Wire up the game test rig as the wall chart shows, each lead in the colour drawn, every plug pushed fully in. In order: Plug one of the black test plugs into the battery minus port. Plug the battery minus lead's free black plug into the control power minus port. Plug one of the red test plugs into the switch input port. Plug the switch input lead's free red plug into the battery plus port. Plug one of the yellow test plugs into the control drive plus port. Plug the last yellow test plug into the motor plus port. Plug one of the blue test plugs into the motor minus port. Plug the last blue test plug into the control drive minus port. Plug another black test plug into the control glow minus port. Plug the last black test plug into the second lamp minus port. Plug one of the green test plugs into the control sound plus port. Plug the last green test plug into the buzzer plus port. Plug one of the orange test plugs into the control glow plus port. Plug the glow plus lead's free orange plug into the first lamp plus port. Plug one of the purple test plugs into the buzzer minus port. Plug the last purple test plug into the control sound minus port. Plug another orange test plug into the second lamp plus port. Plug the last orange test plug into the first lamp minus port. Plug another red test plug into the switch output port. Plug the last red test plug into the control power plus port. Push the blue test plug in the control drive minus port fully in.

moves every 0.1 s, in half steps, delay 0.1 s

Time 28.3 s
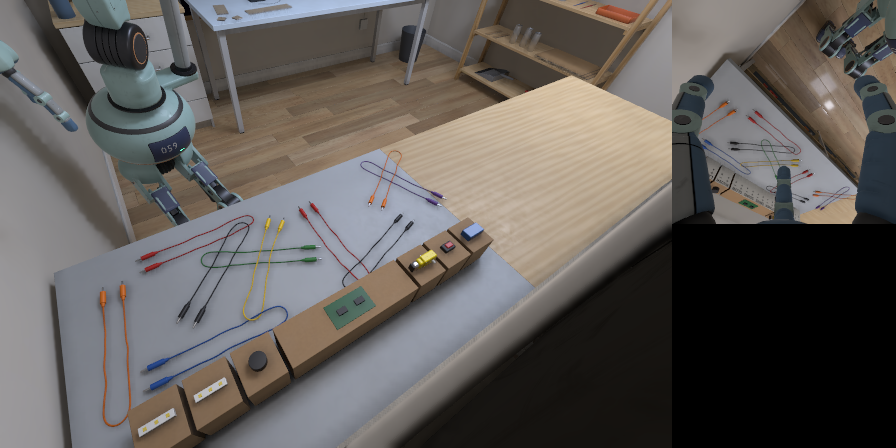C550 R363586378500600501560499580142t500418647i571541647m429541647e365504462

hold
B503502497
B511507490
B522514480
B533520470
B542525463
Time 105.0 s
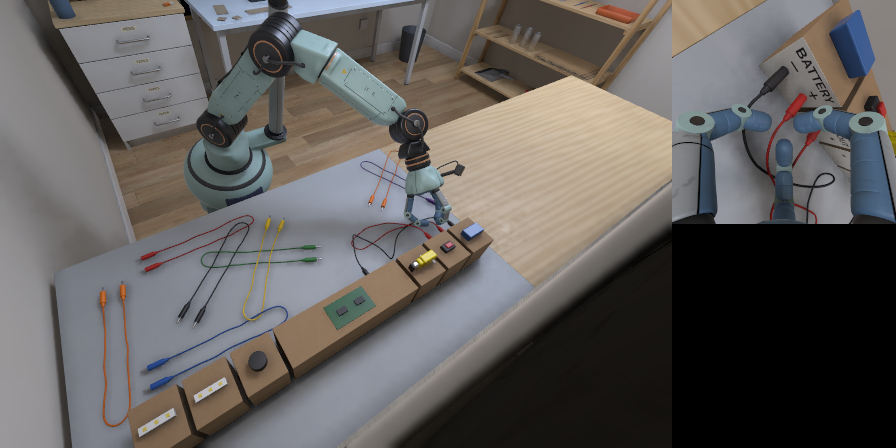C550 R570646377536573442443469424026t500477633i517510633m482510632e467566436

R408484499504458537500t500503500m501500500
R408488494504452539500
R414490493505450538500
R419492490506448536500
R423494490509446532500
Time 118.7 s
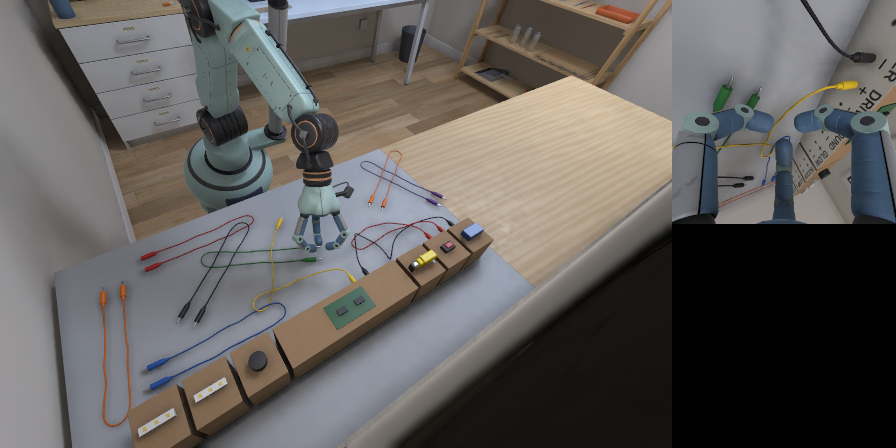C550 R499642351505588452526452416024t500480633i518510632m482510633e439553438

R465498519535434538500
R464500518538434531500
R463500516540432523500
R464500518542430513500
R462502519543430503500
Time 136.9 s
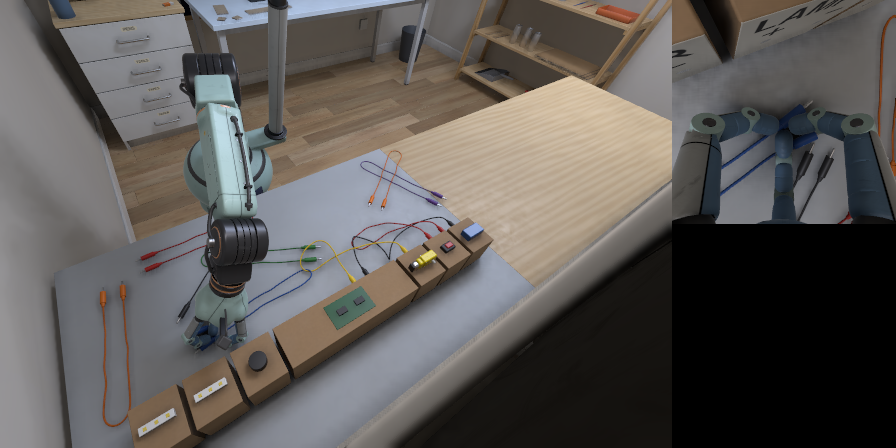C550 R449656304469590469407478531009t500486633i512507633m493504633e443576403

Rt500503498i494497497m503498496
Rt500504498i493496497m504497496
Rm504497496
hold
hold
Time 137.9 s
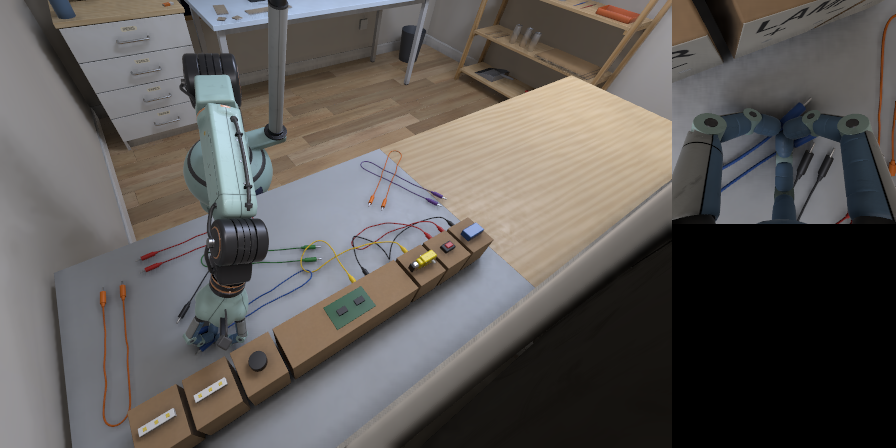C550 R449656304469590469407478530003t500488632i508504630m494504633e443576403

R500466500i500500501m503498498
R500464500i499500500m503498497
R500468500m504497497
R500480500i499500500m503497497
hold
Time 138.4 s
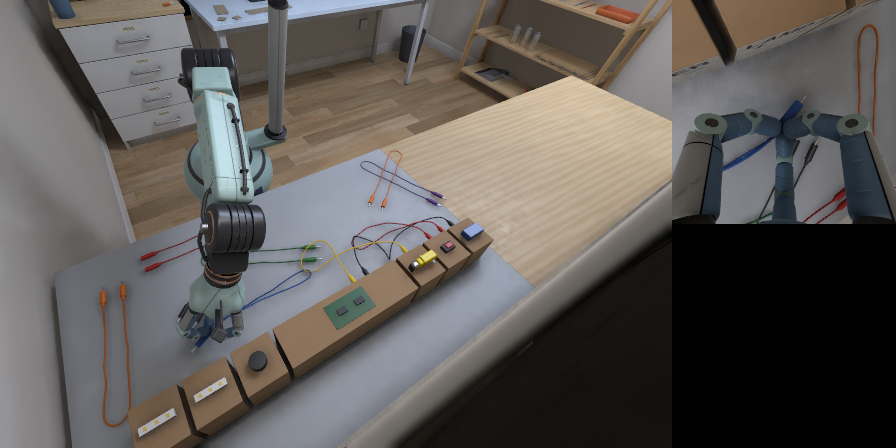C550 R449646304469590469407478530003t500488632i508504631m494504633e443574405

hold
hold
R514482517500496500500t500503499i497499499m505496496
R531466535502490499500t500504498i496498498m507496495
R554464555503480496500m507495495
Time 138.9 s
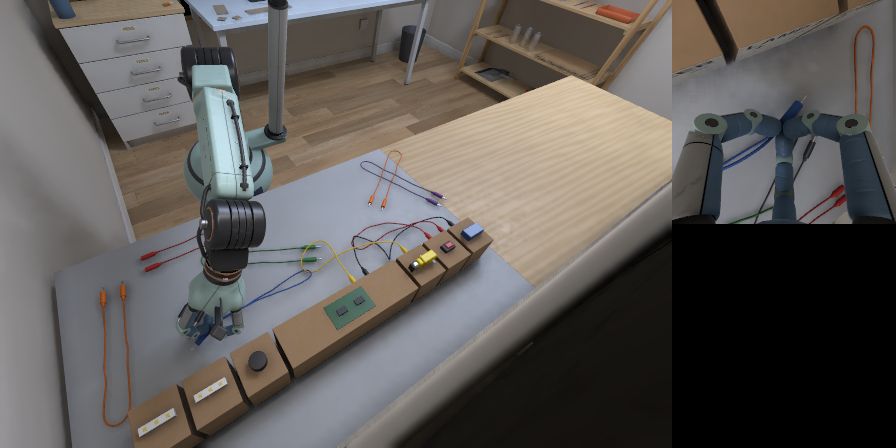C550 R451643306470590469407479528002t500488632i507504631m494504633e443571408

R575472566502470495500m507496495
R587480573501462493500t500504497i495498497m507495494
R589488574500458491500t500505497m508495494
R590492571500456491500t500506497i494497496m509494493
R591496568498456492500t500507496i493497495m510494492
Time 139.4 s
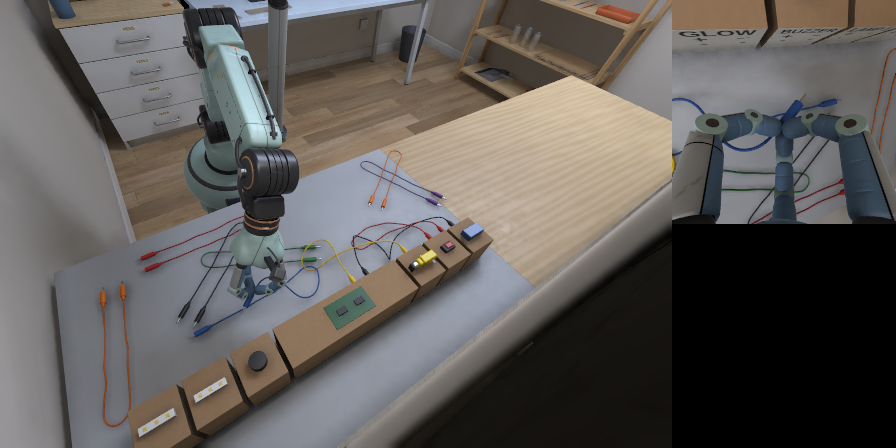C550 R473638324486591461401484497002t500489632i507503631m494504633e442560425

R593500567493454492500
R594502566492452493500m511493492
R594504566490452494500
R595506564488454495500
R597508563485456494500i492496495
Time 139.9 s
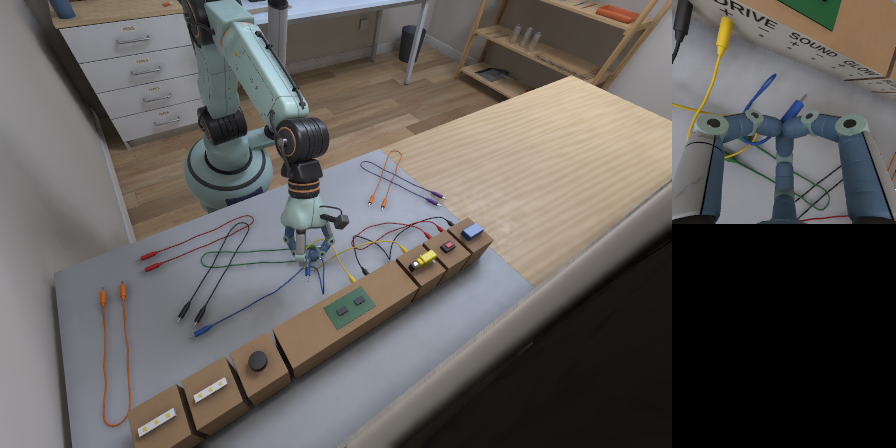C550 R496638340507589454409487460001t500489632i507503631m494504633e441555434

R599512559484456495500
R599514555485460497500
R600518552483462498500t500507495m511493491
R591524541485468497500
R581524526487476498500
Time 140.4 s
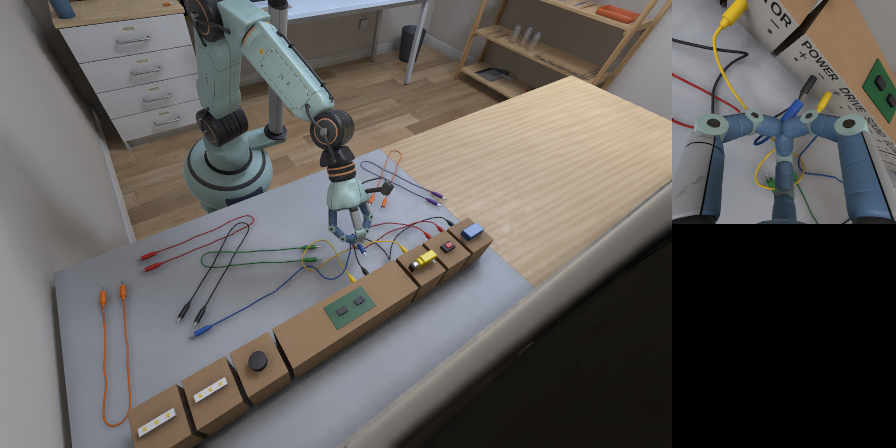C550 R523640356528581448430480431001t500489633i507503631m494504634e443555437

R562526509492484498500
R539522496495492498500t500506496i493497495m510494492
R518512495i494498496m509494493
R505504497t500505497
hold
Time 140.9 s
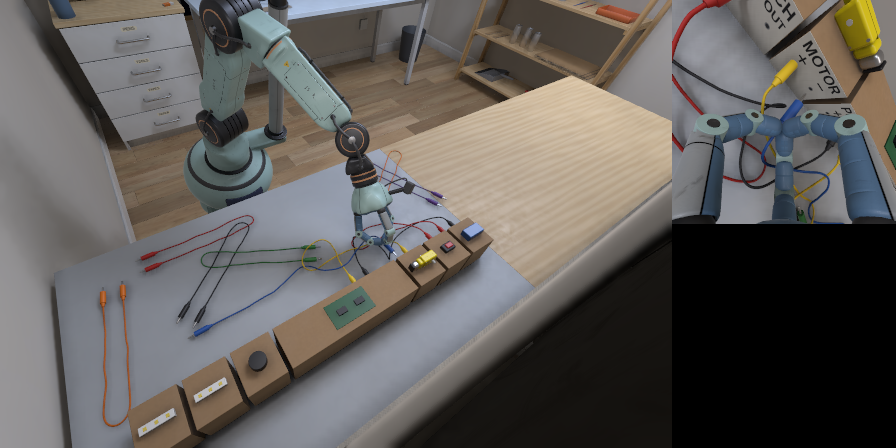C550 R538646358535577446439475425001t500489633i507503631m494504634e450558434

hold
R506502490502504499500
R511504482504508500500
R507506484
R501506490
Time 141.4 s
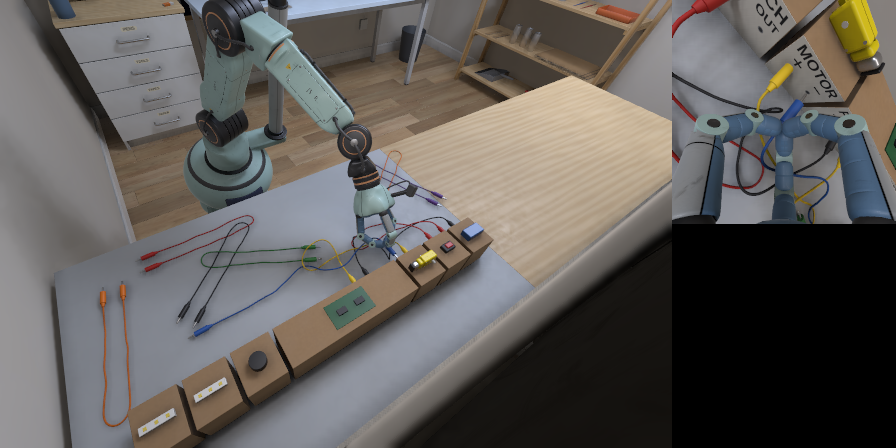C550 R539647356534578447437477426001t500489633i507503631m494504634e452560432

R499508494
R499508494
R499508494
R499506494
R502502495
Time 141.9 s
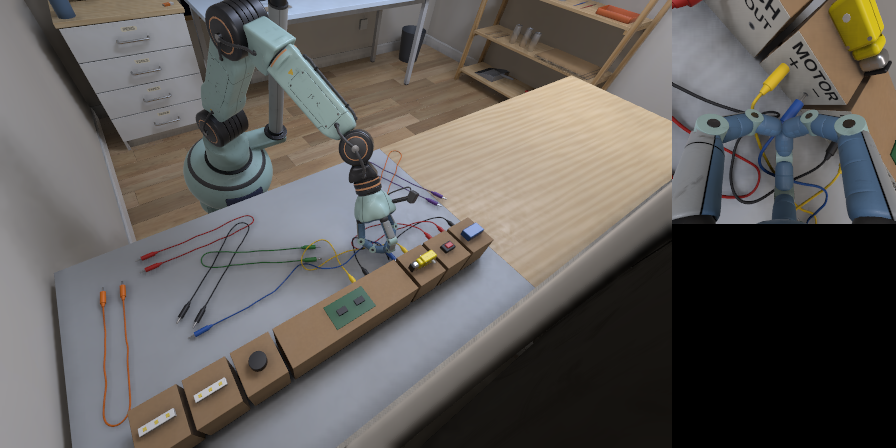C550 R539648354534578447437477426001t500489633i507503631m494504634e453561431

R503498494
R507496492500502500500t500506496
R509496491t500507496i493497495m510494492
Rt500508495i492497495m511493491
hold
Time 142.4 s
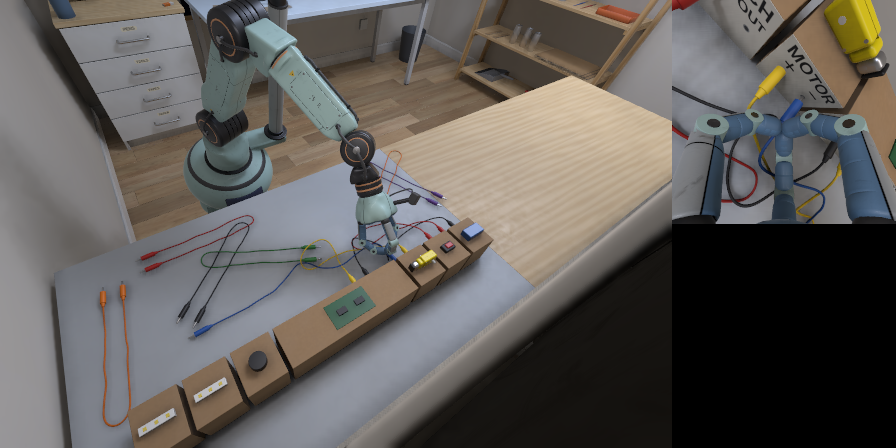C550 R540648353533578446436477427001t500489633i507503631m494504634e454561431

hold
hold
R504500495497500499500t500512491i487494489m517490485
R507500492495500496500t500517487i481490482m523487477
R509502491494500494500t500517486i480490481m523487476
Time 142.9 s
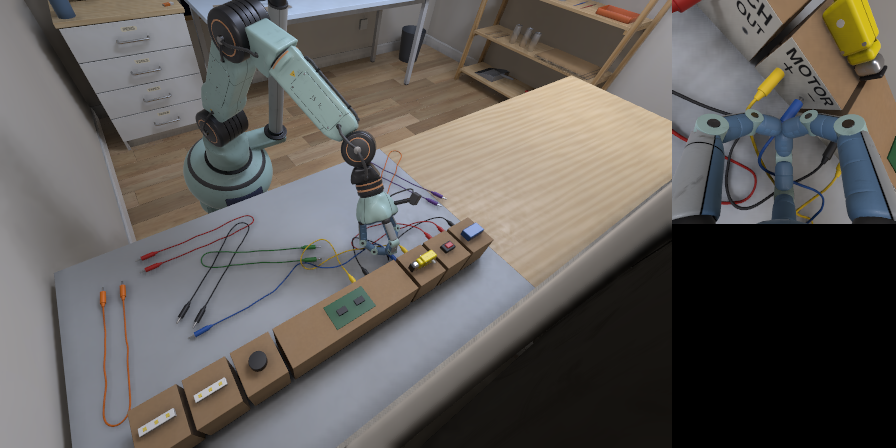C550 R540648353534576445436476427001t500489633i506502631m494503634e454561431

R508502489493500495500
R509502488493500495500
R508502486493500495500m524487476
R507502487
R508500489
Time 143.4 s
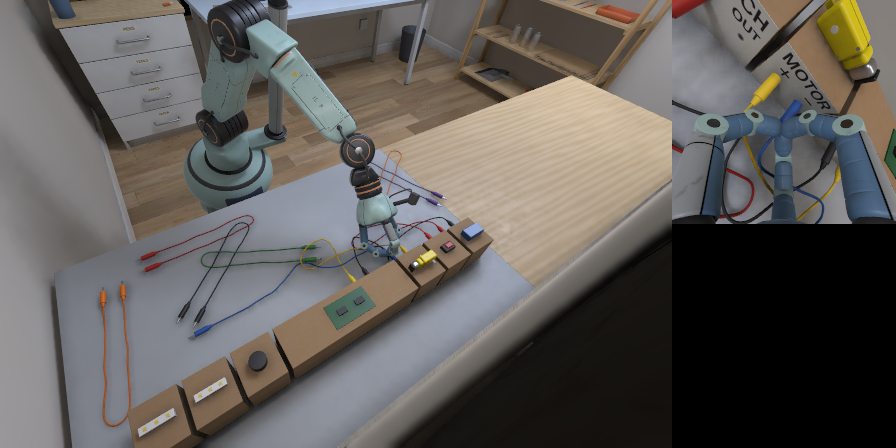C550 R541648352537572441435475428000t500489633i506502631m493503634e454561431

R507500492
R504502495
R503502496
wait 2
R501502497t500515488i483492484m521488479
R500502500t500506494i493498493m510495489
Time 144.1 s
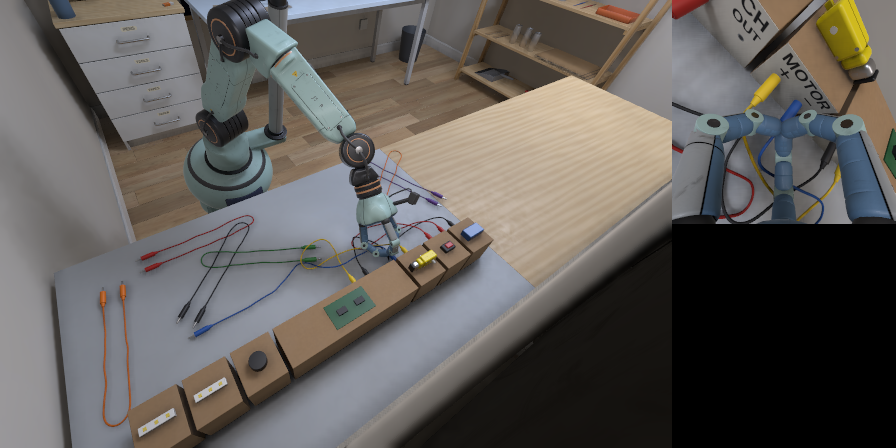C550 R541648352537572441435475428000t500489633i506502631m493503634e454561431

R498500501t500495500i506505500m495503497
R496498505t500491501i511508502m489507499
R492496511t500489502m488507501
R487494514t500491501m492505502
R471486509503502501500
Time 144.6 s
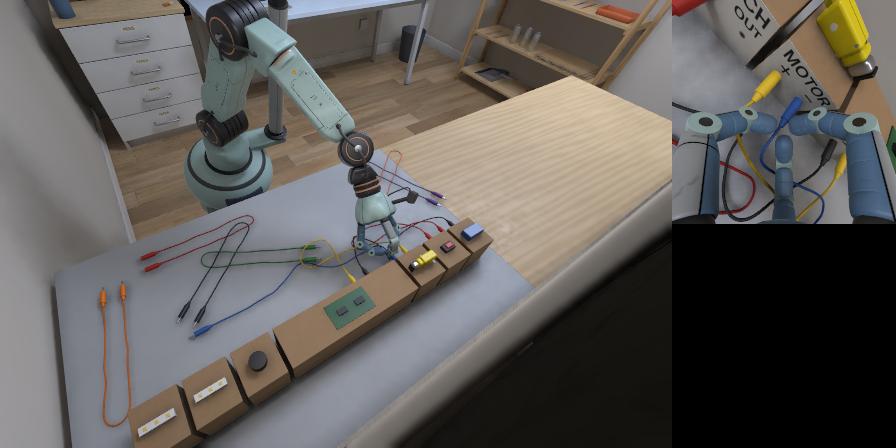C550 R540648353537572441435475428018t500482633i514508632m485508632e453560432

R449476503504506500500t500499499
R423472490512512500500t500502500
R404474476519518501500t500503500
R398476465522522502500t500502500
R397478463522524502500
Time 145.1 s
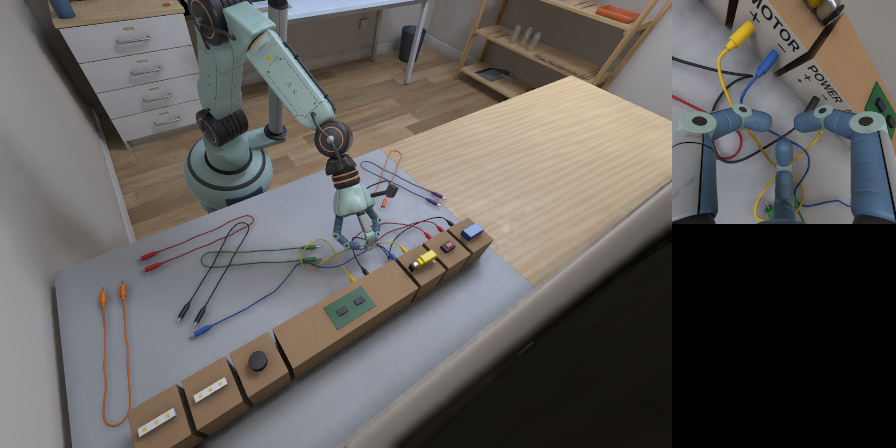C550 R523642352532577444429480432025t500479633i517510633m482510633e443555436

R400480460522526502500
R399482458523528503500
R398484456524532505500
R398486456522532506500
R399488455520532507500
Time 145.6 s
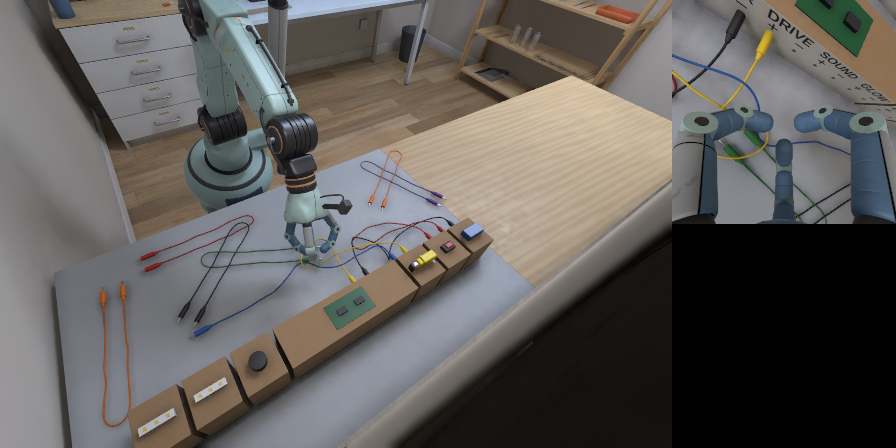C550 R495637341518588455414492449024t500480633i517510633m482510633e437553437

R398486452520534507500
R400488453518532508500
R400490453517532509500
R398492452515532510500
R400492453513530511500
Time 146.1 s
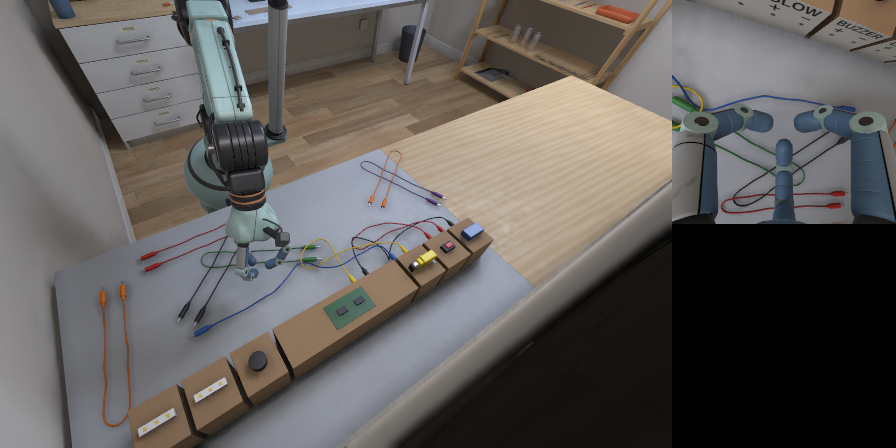C550 R467634330502595469403494475024t500480633i517510633m482510633e437556429

R412492457510524510500
R421494461507520508500
R441498471503512505500
R457500480500506504500
R478500489
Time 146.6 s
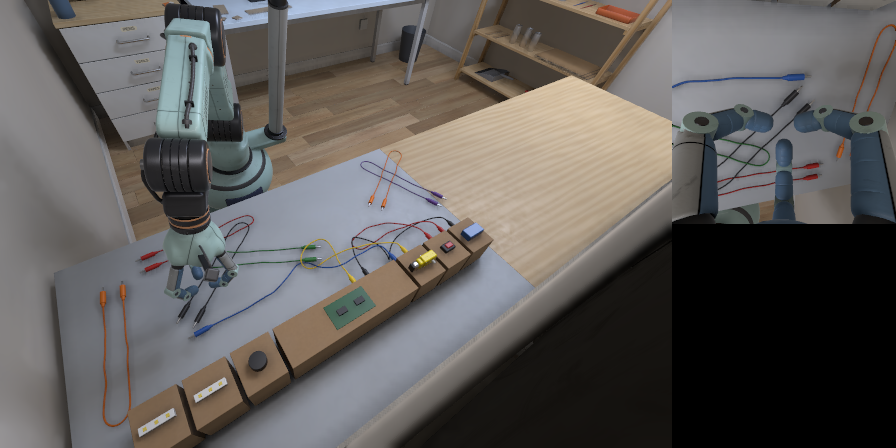C550 R445632319491597478401489494024t500480633i517510633m482510633e435561418

R494500497
hold
hold
R514508492499508503500
R527518487496518505500
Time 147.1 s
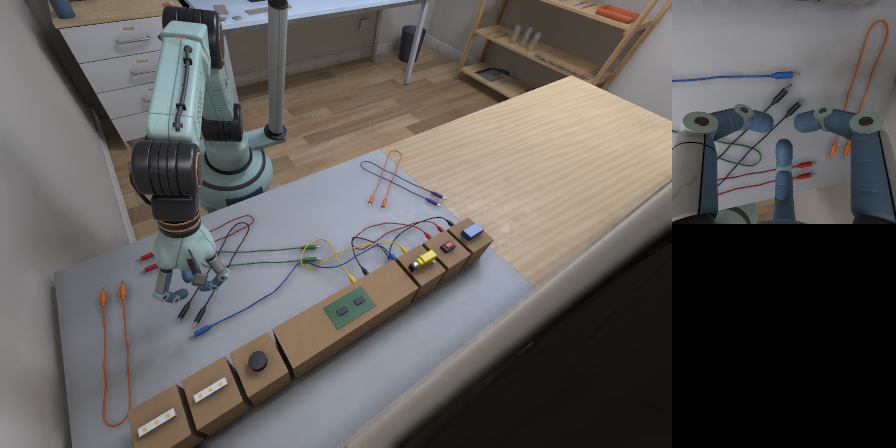C550 R442632318489597478401488496024t500480633i517510633m482510633e435563416

R532532484491534509500
R529538486485550515500
R524538486483554514500
R519536489482546512500
R510534490487530510500
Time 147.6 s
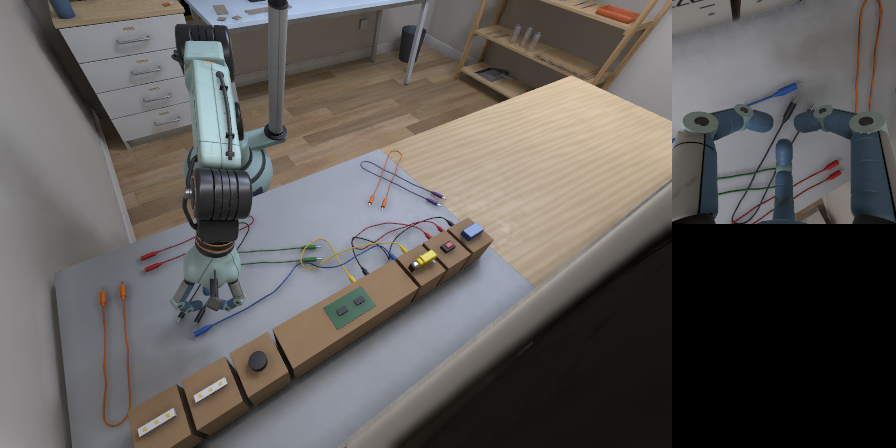C550 R449641314470592476409479535024t500480633i517510633m482510633e442569410

R506530490493514504500
R502518495
hold
R500500500500500500500
R500500500
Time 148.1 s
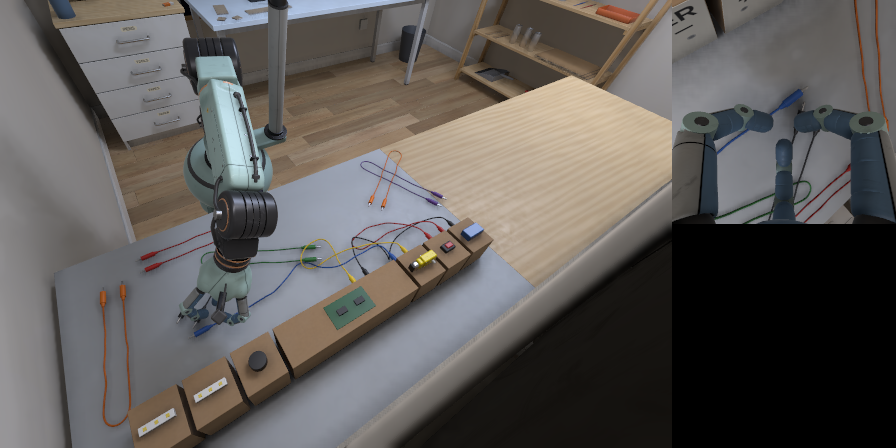C550 R450646312464590475413478545024t500480633i517510633m482510633e443571408

R497504499
R490522494
R480544488
R479546487
R485532490
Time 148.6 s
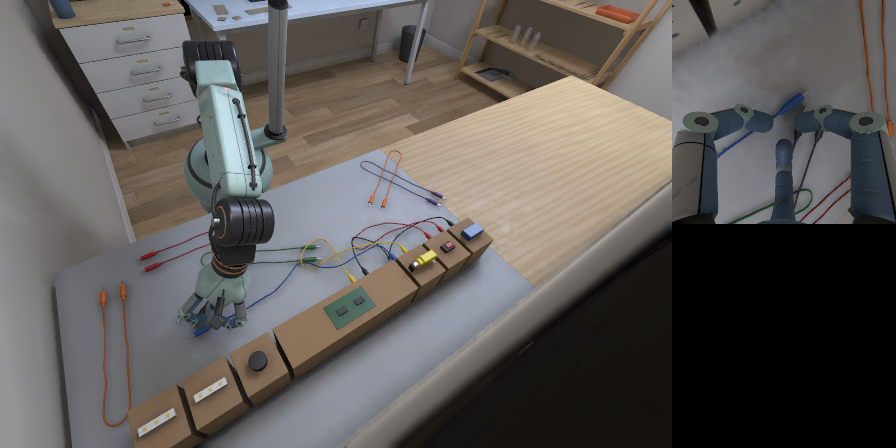C550 R447652311464590475413478545024t500480633i517510633m482510633e443573406

R492524493
R494518494
R496510497
R497506499
R497506499
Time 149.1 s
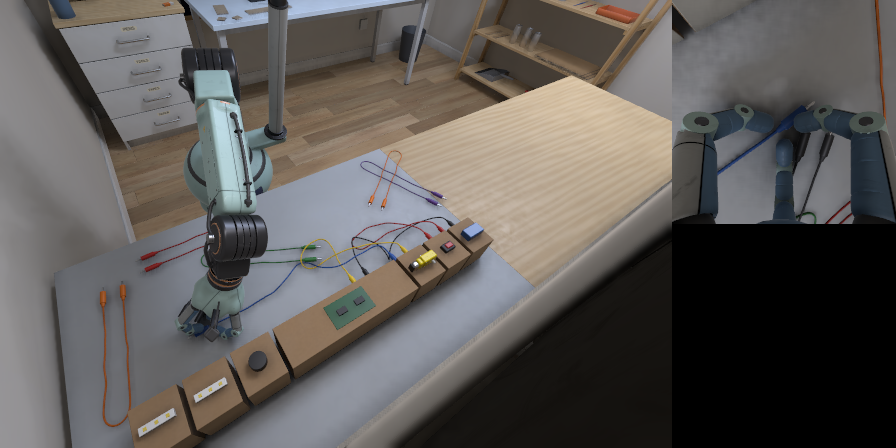C550 R445657309465590475413478545024t500480632i517510633m483510632e443574405

Rm500499501
hold
Rm499499501
Rt500504501i495497500m503497501
hold
Rt500504501i495497500m503498501
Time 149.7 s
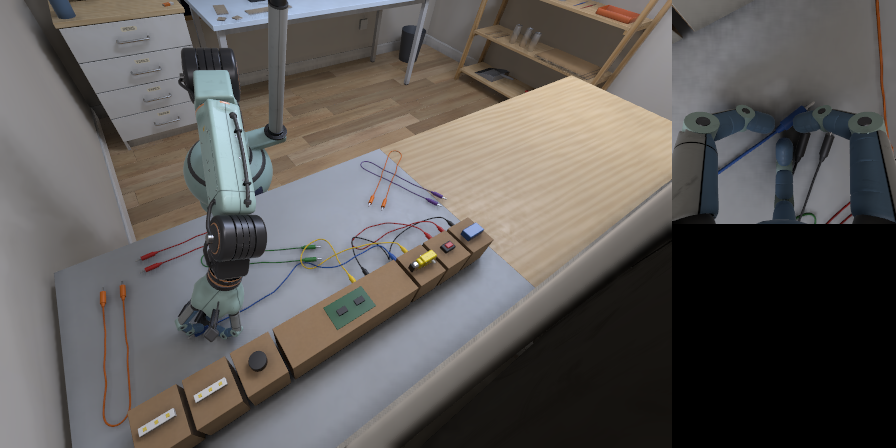C550 R445657309465590475413478545019t500482632i516509633m485509632e443574405

Rt500504500i495497499m504498500
Rt500504500i495497500m505498500
Rt500505500m505497500
Rt500505500i495498500m504497500
Rt500500499i495498500m504497500
